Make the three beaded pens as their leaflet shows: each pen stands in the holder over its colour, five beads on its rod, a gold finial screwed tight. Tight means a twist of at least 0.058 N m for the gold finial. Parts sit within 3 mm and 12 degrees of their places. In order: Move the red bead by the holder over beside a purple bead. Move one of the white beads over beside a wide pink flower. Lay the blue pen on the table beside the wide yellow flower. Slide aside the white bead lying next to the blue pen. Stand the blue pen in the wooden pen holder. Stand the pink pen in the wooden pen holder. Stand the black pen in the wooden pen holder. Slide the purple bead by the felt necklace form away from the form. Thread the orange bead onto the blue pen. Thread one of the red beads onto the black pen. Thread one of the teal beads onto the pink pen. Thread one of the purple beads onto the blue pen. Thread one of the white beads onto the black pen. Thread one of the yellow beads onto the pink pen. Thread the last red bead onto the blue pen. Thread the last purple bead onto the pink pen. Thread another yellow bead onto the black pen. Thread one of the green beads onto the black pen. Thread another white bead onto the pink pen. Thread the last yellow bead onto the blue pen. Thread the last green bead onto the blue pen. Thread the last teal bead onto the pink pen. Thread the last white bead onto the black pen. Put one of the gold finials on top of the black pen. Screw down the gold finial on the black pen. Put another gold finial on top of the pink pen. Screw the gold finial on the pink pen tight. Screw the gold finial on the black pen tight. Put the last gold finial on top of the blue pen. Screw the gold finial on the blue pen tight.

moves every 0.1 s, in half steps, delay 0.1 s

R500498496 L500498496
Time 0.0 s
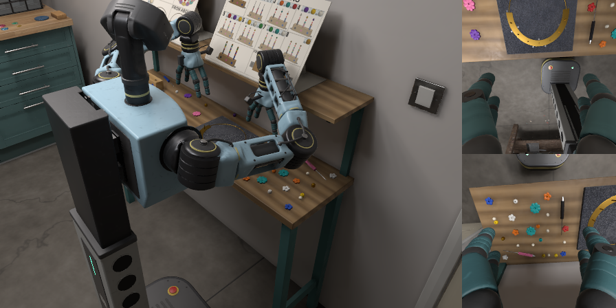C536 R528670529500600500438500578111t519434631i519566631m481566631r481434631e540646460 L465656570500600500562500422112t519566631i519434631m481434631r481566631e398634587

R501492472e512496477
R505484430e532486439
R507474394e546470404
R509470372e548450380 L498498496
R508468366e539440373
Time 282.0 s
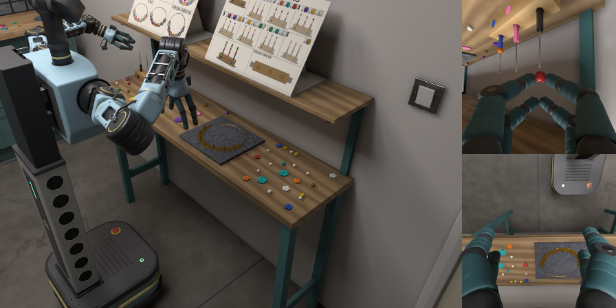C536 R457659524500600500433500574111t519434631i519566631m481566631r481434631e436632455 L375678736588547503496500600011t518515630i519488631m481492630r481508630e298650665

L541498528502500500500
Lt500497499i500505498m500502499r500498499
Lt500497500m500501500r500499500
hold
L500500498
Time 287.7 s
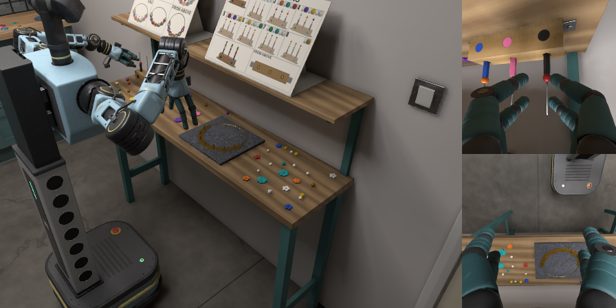C536 R457659524500600500433500574111t519434631i519566631m481566631r481434631e436632456 L375698724577556531462500593028t518522631i519478631m481478631r481521631e280646654

L520514379497544506500
L531516374497546508500
L539518375497548508500
L545518376499548508500
L549518376499548508500
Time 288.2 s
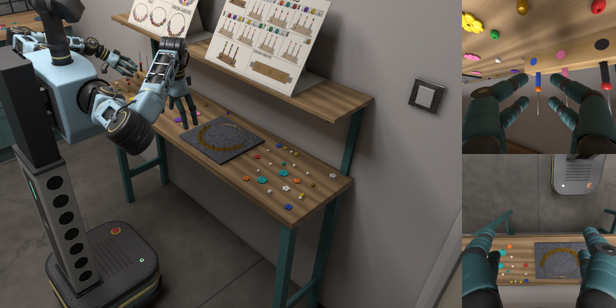C536 R457659524500600500433500574111t519434631i519566631m481566631r481434631e437632456 L380702699580560507491500600028t518522631i519478631m481478631r481521631e278645652

L551516377499548508500
L551518377499548510500
L549518376501548510500
L549516376501548508500
L549516376501546508500
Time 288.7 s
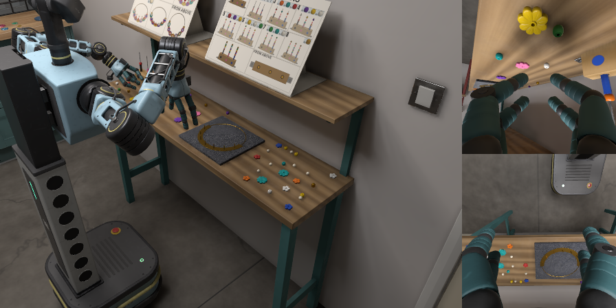C536 R457659524500600500433500574111t519434631i519566631m481566631r481434631e437632456 L389705676574565484521500598028t518522631i519478631m481478631r481521631e282647656

L544516382501544506500
L531512415502532504500
L517504453502518502500
hold
hold
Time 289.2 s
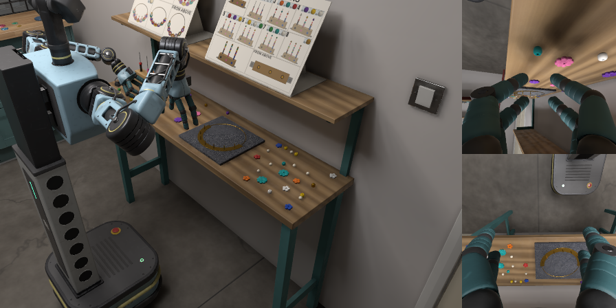C536 R457659524500600500433500574111t519434631i519566631m481566631r481434631e436632456 L397708656565568466546500589028t518522631i519478631m481478631r481521631e289651660

hold
hold
L500518498495500489500
L502536496490500481500
L502548496486500476500
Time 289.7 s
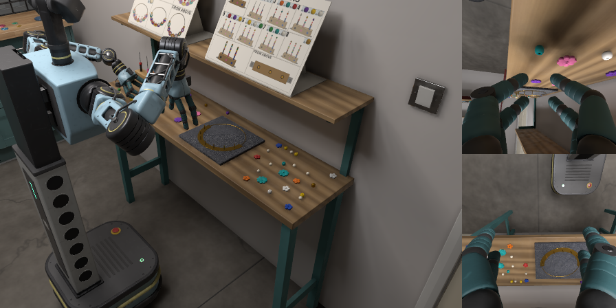C536 R457659524500600500433500574111t519434631i519566631m481566631r481434631e436632456 L398709655566566465547500588028t518522631i519478631m481478631r481521631e289651661

L502548498488500479500
L502542500492500483500
L502534498
L502526498499498494500
L500520496
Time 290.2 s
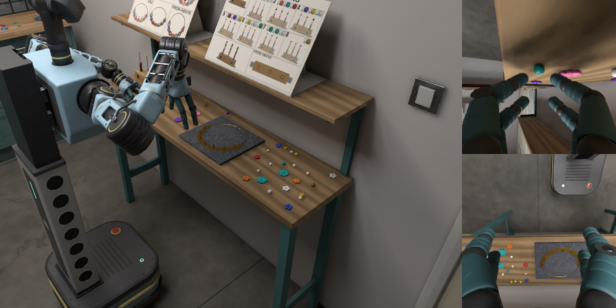C536 R457659524500600500433500574111t519434631i519566631m481566631r481434631e436632455 L399719655574554460547500588028t518522631i519478631m481478631r481521631e291656661

L500514498
L500508498500500500500
hold
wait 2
Lt500495500i500505500m500506500r500495500
Li500510500m500510500r500491500
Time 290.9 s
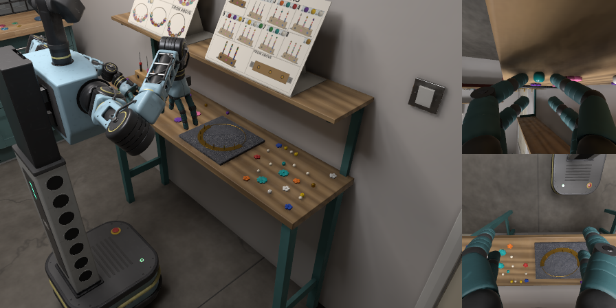C536 R457659524500600500433500574111t519434631i519566631m481566631r481434631e436632456 L399721654574554460547500588028t518522631i519478631m481478631r481521631e292656661

Lt500495500m500505500r500496500
Lt500495500i500505500m500505500r500496500
Lt500495500i500504500m500503500r500496500
Lt500498499i500504499m500504499r500496499
Lt500494498i500511496m500510497r500491497
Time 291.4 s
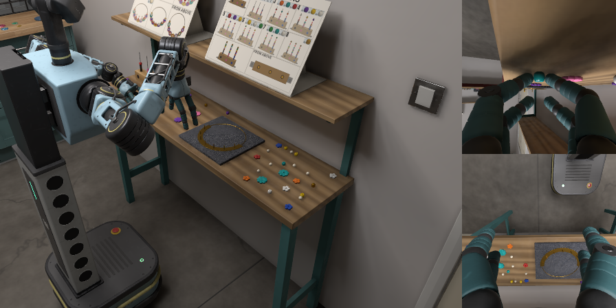C536 R457659524500600500433500574111t519434631i519566631m481566631r481434631e436632456 L399720654574554460547501588014t518515631i519485631m481486631r481514631e292656661

Lt500491496i500517493m500514494r500487494
Lr500488495
L498492500i500513495m500507497r500493497
L496480502t500494498i500511496m500505498r500495499
L495462512502498498500t500495499i500508498m500502500r500498500
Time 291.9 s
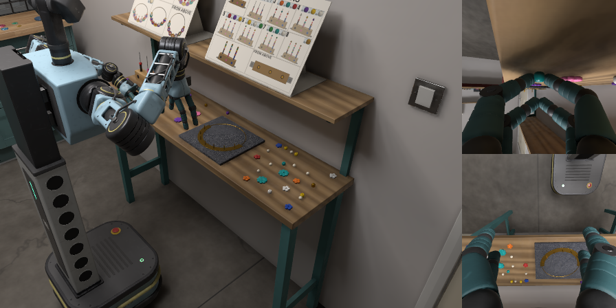C536 R457659524500600500433500574111t519434631i519566631m481566631r481434631e436632456 L399720654574554460547501588009t518513630i519488630m481494628r481506628e292656661

L493446527502492498500t500498500i500505499m500499501r500501501
L491434549500486498500i500504499m500498501r500502501
L490426573498480498500m500499500
L490420594498476496500
L489416603498472496500
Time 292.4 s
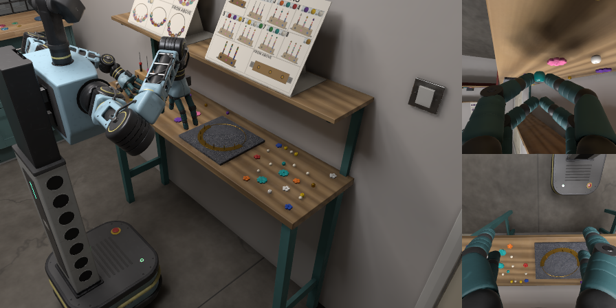C536 R457659524500600500433500574111t519434631i519566631m481566631r481434631e436632455 L398710662577554466541500591011t518514631i519487631m481492630r481508630e288652660

L489414607498470496500
L489414609498468496500
L491414610498468496500t500495498i500506498m500502500r500498499
L491414610501468494500i500507497m500503499r500497499
L491416612501468494500t500494498i500508497
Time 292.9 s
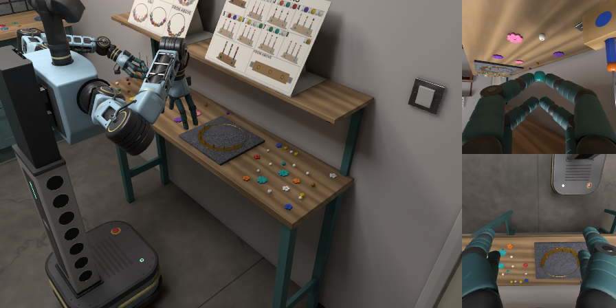C536 R457659524500600500433500574111t519434631i519566631m481566631r481434631e436632455 L396693684584552482521500598010t518514631i519487631m481493629r481508630e285648658

L491418612501468494500i500509497m500503499r500496499
L488432613500468496500
L490450616500468496500
L490476620500468496500
L489502626500466496500
